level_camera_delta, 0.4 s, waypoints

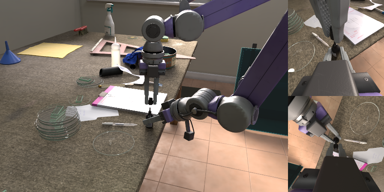R 32 377 751, 0 100 0, -100 0 -4, 16. L 33 453 751, -57 58 58, 71 0 71, 27. Camera 481, 1 43 90, 100 -3 0

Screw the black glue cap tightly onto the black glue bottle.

R499511499500500500485 L500500500500500500473
